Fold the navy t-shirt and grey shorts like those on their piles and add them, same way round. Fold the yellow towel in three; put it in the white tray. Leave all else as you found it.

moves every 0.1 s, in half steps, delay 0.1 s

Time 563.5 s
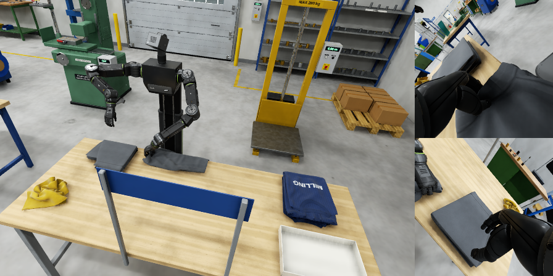C536 R350734603500599517497517402044t513511604i518567605m503567605r489568602l477569592e299670672 L415786580506600499598494480004t514466603i518449605m504449605r489453603l477452592e489707610

L504494502
L506482501
L510464499502500502500
L514446497
L518432496502498504500
L523424492500496504500
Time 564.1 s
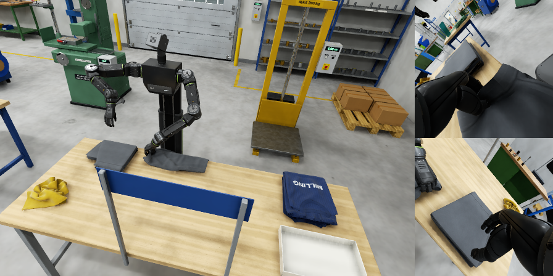C536 R350734603500599517497517402044t513511604i518567605m503567605r489568602l477569592e299670673 L417780579505600499598495480003t513465603i517449605m503449605r489453603l477453592e493703609

L527420490502494504500
L531420489e543456496
L533420487502494504500e542456498
L535420485r500501499
L537422485502494504500
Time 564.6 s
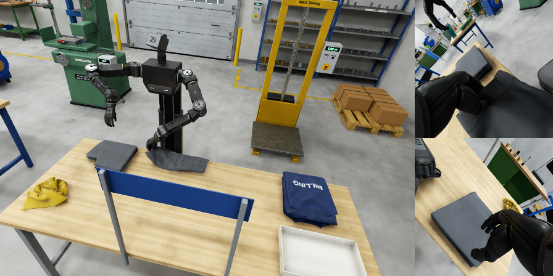C536 R350734603500599517497517402044t513511604i518567605m503567605r489568602l477569592e299669673 L422764576502600500599497483003t513465603i517449605m503449605r489453603l477453592e502695608

L539422487502494504500
L537422485502494504500
L539422485501494506500
L538422483501490508500
L537422485501488510500
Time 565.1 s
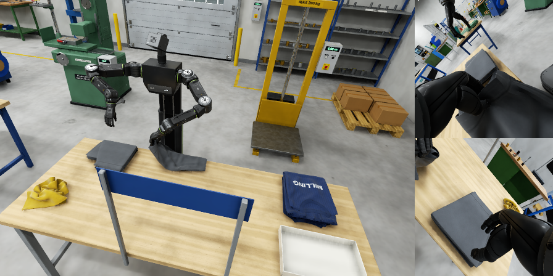C536 R350734603500599517497517402044t513511604i518567605m503567605r489568602l477569592e299669673 L430750573499600500599501488003t513465603i517449605m503449605r489454602l477453592e511689610

L537422485501486512500e543470518
L537422487501484514500e544466520
L537422487499484514500e542472522
L537422485499484514500e540476524
L537422485501484514500e534478521
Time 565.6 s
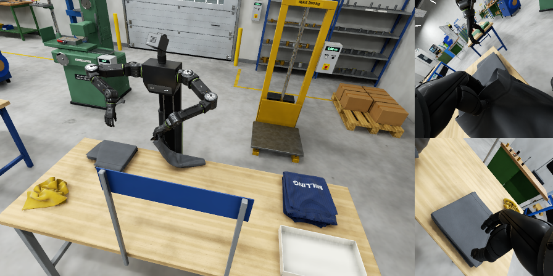C536 R350734603500599517497517402044t513511604i518567605m503567605r489568602l477569592e299669673 L436735570490600500600510498003t513465603i517449605m503449605r489454602l477453592e520683615

L538422483501484514500e534480523
L537422485501484514500e532480523
L537424485499484514500e532476523
L535428487501484514500
L533434487499486512500
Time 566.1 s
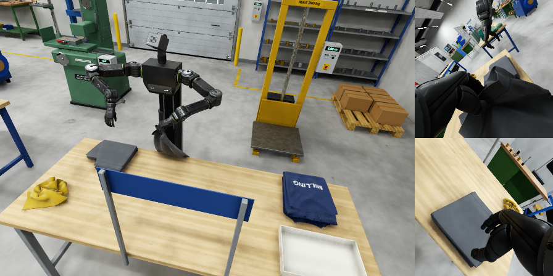C536 R350734603500599517497517402044t513511604i518567605m503567605r489568602l477569592e299670672 L443720566481598498598519509004t513465603i517449605m503449605r489454602l477453592e527678619

L527444488499488510500
L521458492499492508500
L512474497
hold
hold
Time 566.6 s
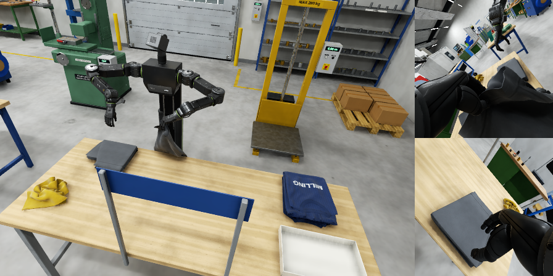C536 R350734603500599517497517402044t513511604i518567605m503567605r489568602l477569592e299670673 L447713565476597497596524514003t513465603i517449605m503449605r489454602l477453592e530676622

L502496502
hold
hold
hold
R500494502 L500492502
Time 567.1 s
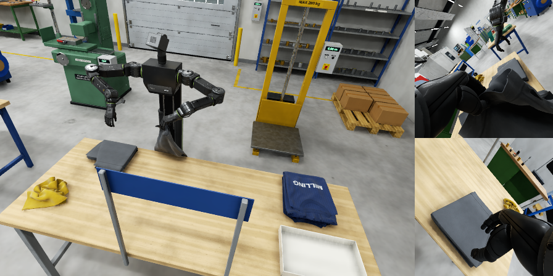C536 R350734603500599517497517402044t513511604i518567605m503567605r489568602l477569592e299670672 L447712564476597497596524514003t513465603i517449605m503449605r489454602l477453592e530676622

R500482502e500482498 L500480502e498484498
R500464502e500468498 L500462502e498470498
R500448504e500456498 L500448502e498456498
R500444504e500452498 L500444504e498452498
R500444504e500450498 L500444504e498452498
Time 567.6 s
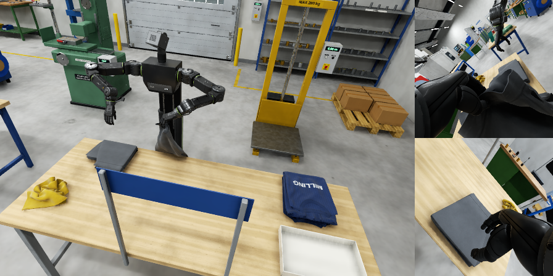C536 R350727603500599517497517402044t513511604i518567605m503567605r489568602l477569592e299664673 L447706564476597497596524514003t513465603i517449605m503449605r489454602l477453592e530671622

R500450502e500452496 L500448504e498454498
R500454502e500454496 L500450502e498454498
R500456502e500456496 L502452502e498456498
R502456502e500456496 L502454502e498456498
R502456502e500458496 L502456502e496456498
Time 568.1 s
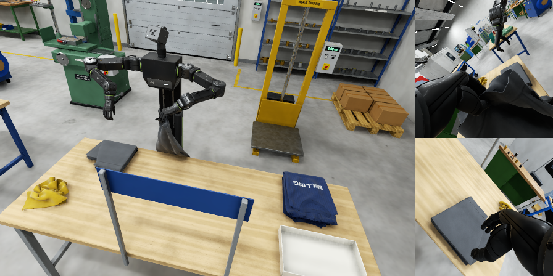C536 R350718603500598517497517402044t513511604i518567605m503567605r489568602l477569592e299655673 L447697564476597497596524514003t513465603i517449605m503449605r489454602l477453592e530662622

R502450502e500452496 L500450502e496452498
R500448502e500446496 L500448502e496446498
R500456504e502446496 L500452504e496446498
R500470504 L500466504
hold
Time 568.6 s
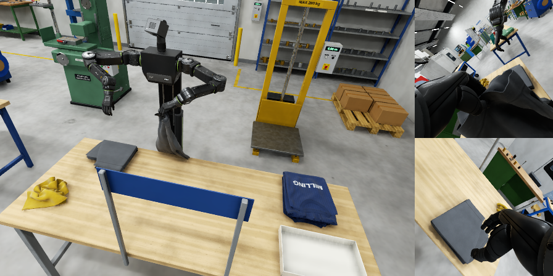C536 R350710603500599517497517402044t513511604i518567605m503567605r489568602l477569592e299645673 L447688564476597497596524514004t513465603i517449605m503449605r489454602l477453592e530652622

hold
hold
hold
hold
L502492502500496502500
L502488500500494504500
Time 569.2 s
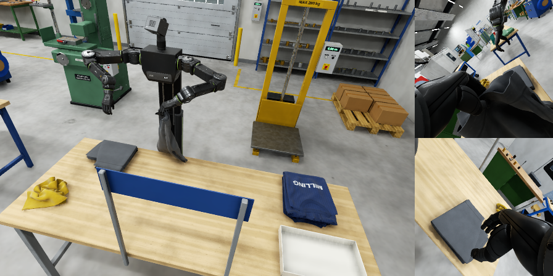C536 R350709603500599517497517402044t513511604i518567605m503567605r489568602l477569592e299645673 L447687564476597497596524514004t513465603i517449605m503449605r489454602l477453592e530652622

L504482496497488506500
L505476494495486510500
L505472490495482512500
L505470490495480512500
L505468490495478512500
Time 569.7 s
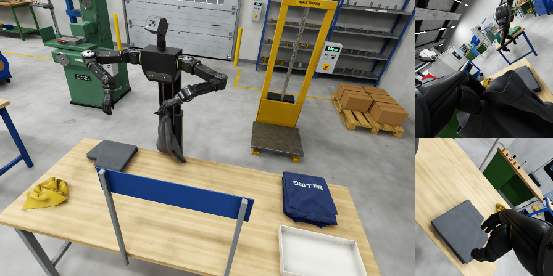C536 R350709603500599517497517402044t513511604i518567605m503567605r489568602l477569592e299645673 L448684563472596493593529521003t513465603i517450605m503449605r489454602l477453592e532651624

L505468490493476513500
L505468490493476513500
L505468488493476513500
L503468488495476514500
L503470488495476514500
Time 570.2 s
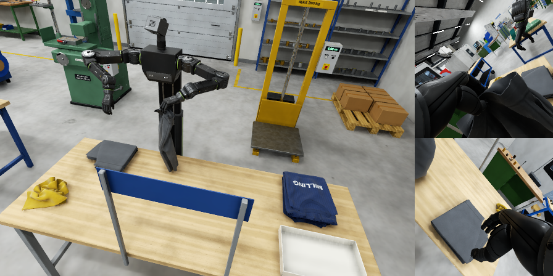C536 R350709603500599517497517402044t513511604i518567605m503567605r489568602l477569592e299645673 L448678560466593484586538534003t513465603i517450605m503449605r489454602l477453592e535650627

L503472488495476514500
L503472490493478513500t503483493
L501474490493478513500
L501474490493478513500
L501476488493476513500m500506498r500501500l500501500
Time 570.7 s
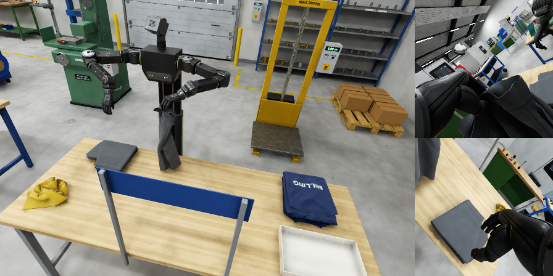C536 R350709603500599517497517402044t513511604i518567605m503567605r489568602l477569592e299645673 L449673557461589475576546546003t512465603i517450605m503449605r489454602l477453592e537648630

L501478488493476513500
L499480488493476511500i499513495
L499480488491476509500t503482492r501502500
L497480490491476507500
L497480490491474507500
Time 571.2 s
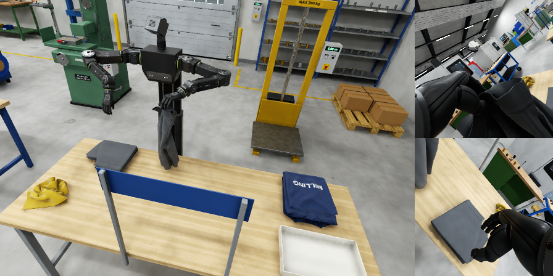C536 R350709603500599517497517402044t513511604i518567605m503567605r489568602l477569592e299645673 L449670553459584465564554555003t512465603i517450605m503449605r489454602l477454592e537648631

L495480490492474505500e491506489
L493480487490474505500e489510487
L491482487490474505500
L489482487489474507500
L489482487489474507500
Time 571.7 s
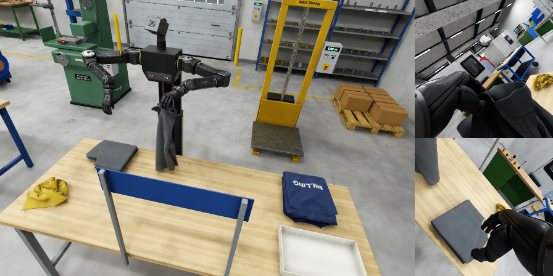C536 R350709603500599517497517402044t513511604i518567605m503567605r489568602l477569592e299645673 L447667550463581453552559561003t511465603i517450605m503449605r490455603l477454592e536650629

L489482487489474507500
L487482487490474505500
L487482487490474505500
L485484487490474505500
L485486487491474507500
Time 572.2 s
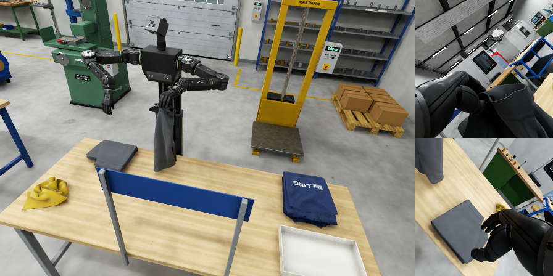C536 R350709603500599517497517402044t513511604i518567605m503567605r489568602l477569592e299645673 L445664546469576443539565565003t511465603i516450605m503449605r490455603l477454592e532654625

L483486486491474507500
L483488486492474505500
L481488486490474505500
L481488486490474505500
L481490486490476505500
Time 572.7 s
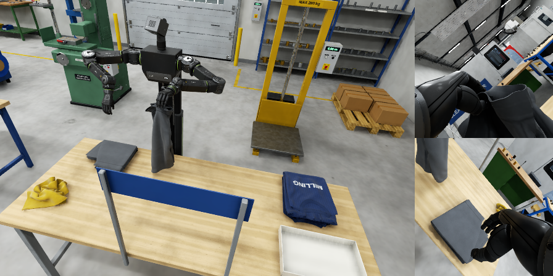C536 R350709603500599517497517402044t513511604i518567605m503567605r489568602l477569592e299645673 L442661543477571434525570567003t511465603i516450605m503449605r490455603l477454592e525659619

L483492488492478505500
L485494491494482503500
L488494495494486503500
hold
hold
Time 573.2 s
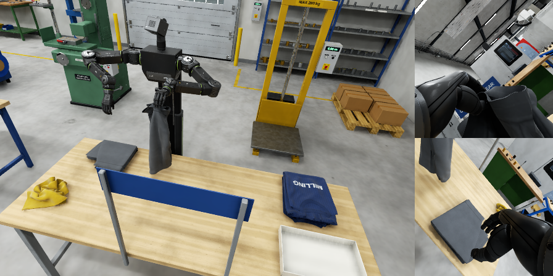C536 R350709603500599517497517402044t513511604i518567605m503567605r489568602l477569592e299645673 L439660540484568428514574566003t511465603i516450605m503449605r490455603l477454592e519662615

hold
hold
hold
hold
hold
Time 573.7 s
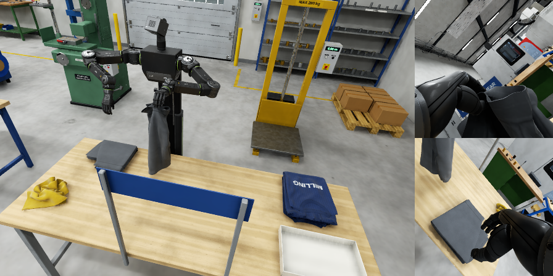C536 R350709603500599517497517402044t513511604i518567605m503567605r489568602l477569592e299645673 L439660540485567427513574566003t511465603i516450605m503449605r490455603l477454592e519662615

hold
hold
hold
hold
R508496501496496500500t500496500i500503500m500504500r500503500l500504500
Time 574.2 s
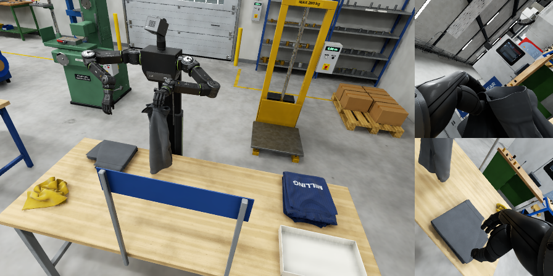C536 R350709603500599517497517402044t513511604i518567605m503567605r489568602l477569592e299645673 L439660540484567427513574566003t511465603i516450605m503449605r490455603l477454592e519662615

R518494500492492497500t500492500i500508500m500508500r500508500l501506500
R530490499486486497500
R540486498480482494500
R551482496477476492500t500498500l500502499
R557480495473474492500
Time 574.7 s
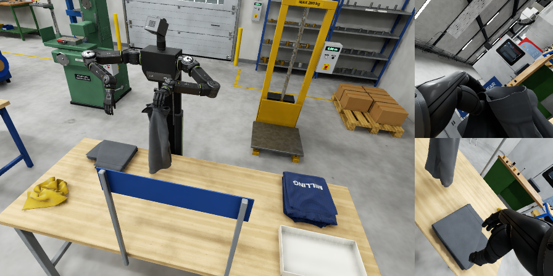C536 R354708602501599510504510401059t513504604i518575605m503575605r489576602l477576591e299646673 L439660540485567427513574566003t511465603i516450605m503449605r490455603l477454592e519662615

R561478493471472491500
R563480493471470491500e503506492
R563480493471470491500e503502490
R563480493471470489500l499503499
R563480493471470489500
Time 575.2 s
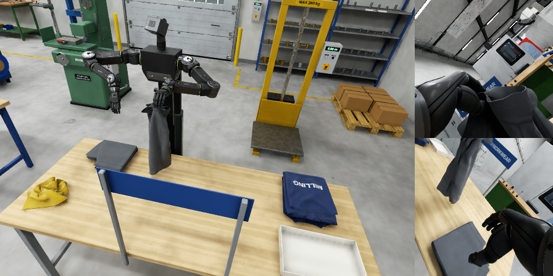C536 R366704599506599492523490403060t512503604i518575605m503575605r489576602l478575592e300647672 L439660540485567427513574566003t511465603i516450605m503449605r490455603l477454592e519662615

R563480495471470489500
R563480495469470491500
R561482493469470491500
R559482493471472491500
R553484495475474492500
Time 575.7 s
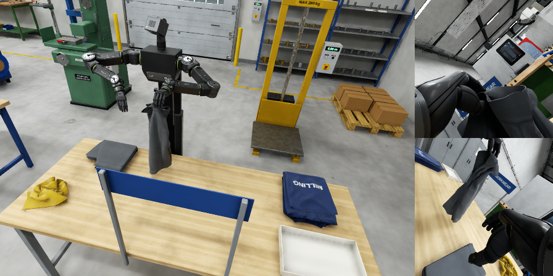C536 R379700597515595474541470414060t512503604i518575605m503575605r489576602l477576591e301650669 L439660540485567427513574566003t511465603i516450605m503449605r490455603l477454592e519662615

R545486496479478492500
R534488497484484495500
R522492500490490495500
hold
R504498502
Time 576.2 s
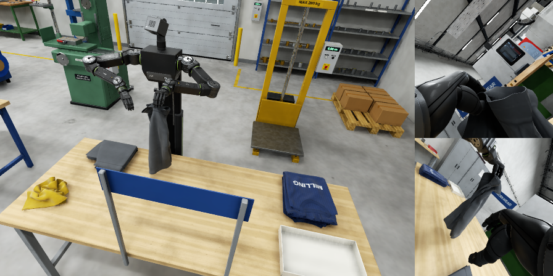C536 R386698595523591465550459424060t512503604i518575605m503575605r489576602l477576591e302653668 L439660540484567427513574566003t511465603i516450605m503449605r490455603l477454592e519662615

hold
hold
hold
hold
hold
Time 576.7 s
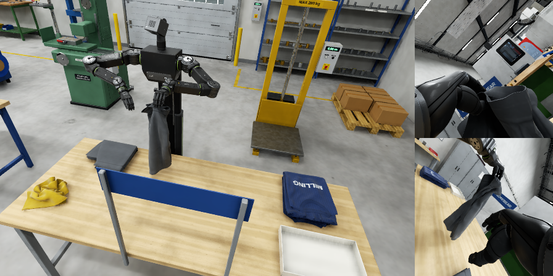C536 R386698595523591465550458424060t512503604i518575605m503575605r489576602l477576591e302653668 L439660540485567427513574566003t511465603i516450605m503449605r490455603l477454592e519662615

hold
hold
hold
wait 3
B493500500
B478500500
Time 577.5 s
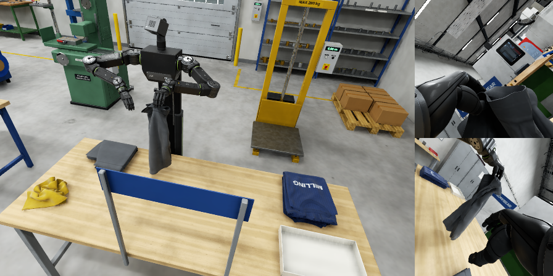C536 R387698595523591465550458424060t512503604i518575605m503575605r489576602l477576591e302653668 L439661540485567427513574566003t511465603i516450605m503449605r490455603l477454592e519662616

B464500500
B458500499
B463500499
B476500500
R497506486500500500500
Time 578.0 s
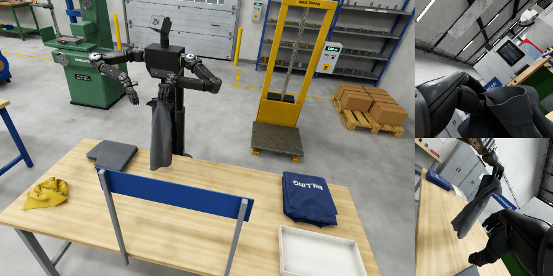C536 R391696616523590464550457424060t513503604i518575605m503575605r489576602l477576591e305653685 L443658561484566426513575565003t511465603i516450605m503449605r490455603l477454592e522662632

hold
hold
hold
hold
hold
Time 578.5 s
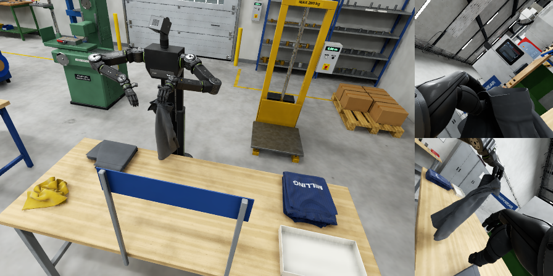C536 R390698612523591465550458424060t513503604i518575605m503575605r489576602l477576591e305653685 L442661556484567428513574566003t511465603i516450605m503449605r490455603l477454592e523662632

hold
hold
hold
hold
hold
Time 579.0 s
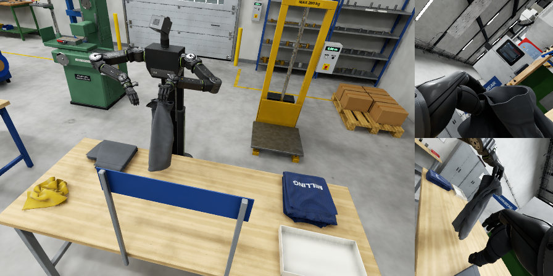C536 R390698612523591465550458424060t513503604i518575605m503575605r489576602l477576591e305653685 L442661557484567427513574566003t511465603i516450605m503449605r490455603l477454592e522662632

hold
hold
hold
hold
hold
